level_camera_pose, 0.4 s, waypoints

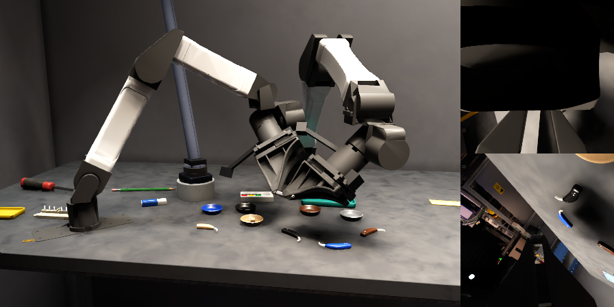R 89 231 783, 29 55 -78, 42 66 62, 11. L 117 234 758, -71 70 -9, 56 63 54, 13. Camera 321, 0 20 98, 100 0 0
R522558446529555422542566562011 L529558440429570491556563554013

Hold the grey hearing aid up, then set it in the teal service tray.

R523556446528554421543566561008 L529557440429570492557563553010
